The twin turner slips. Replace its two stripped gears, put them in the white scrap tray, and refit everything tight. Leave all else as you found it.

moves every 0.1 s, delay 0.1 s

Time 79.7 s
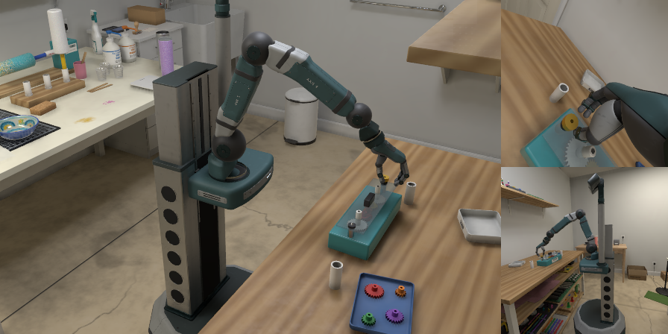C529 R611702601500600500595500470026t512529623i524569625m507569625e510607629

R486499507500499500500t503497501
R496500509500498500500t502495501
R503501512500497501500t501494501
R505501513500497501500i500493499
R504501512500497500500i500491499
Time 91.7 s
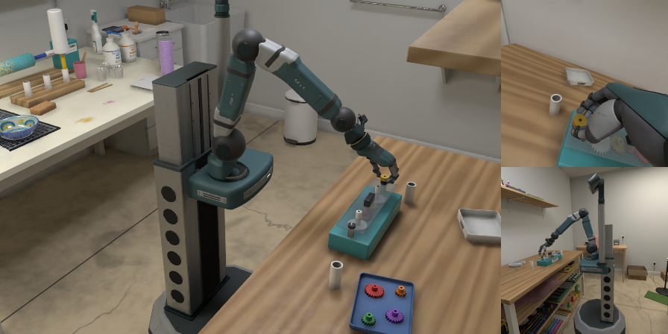C529 R610702605527592527571500429024t515526625i524565626m506565625e503605631

R502499501493489506500t501511498i499498499m500498499
R503498502486479512500t502516496i499496498m500496498
R504498503482473513500i499495498
R504498503481471511500t501515496i499494498m500494498
R503498504480470508500
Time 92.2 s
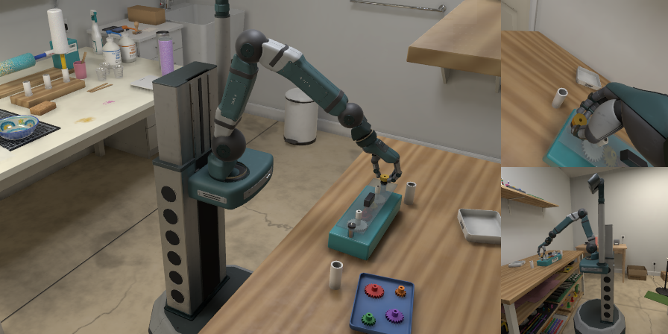C529 R610702605507599513588500453021t516528624i524564625m507564625e505606630

R502498504479469506500t500514496
R501498504479469503500
R500499505478470501500
R499499505477471499500
R499499504478473498500
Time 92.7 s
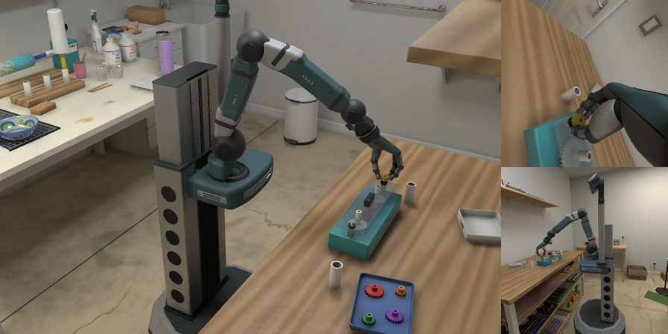C529 R610701606502597476600499507020t516528624i524564625m507564625e506606631

R499499503486483498500
hold
hold
hold
R500501500t499507498i500497499m500498499
R500502500503503500500t501500500i500500501m500500501
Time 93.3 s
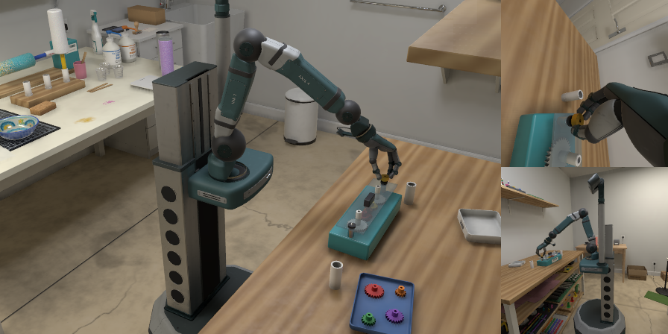C529 R610701606511592461596500527020t516528624i524564625m507563625e504605632

R500501498513515502500t500498500i500502500m500502500
R501500496522527503500t501496500i500505500m500504500
R501500495526534501500t500495500i500507500m500507499
R500500494527537498500m500507500
R498500494526537494500t499498500i500503500m500504500
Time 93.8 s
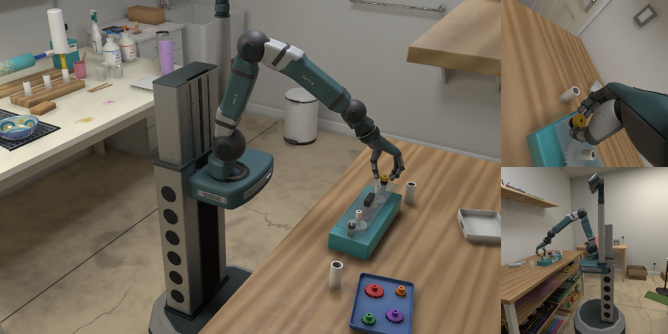C529 R610702606500600491599499487031t516523624i524569625m507569625e506606631

R497500495525537491500t499507500i500495500m500496500
R496501495525536487500t499507500i500495500m500495500
R495501496523533485500i500495500m500495500
R497501497514520489500t500505500i500495500m500495500
R499500499503505497500t501500500i500499500m499500500
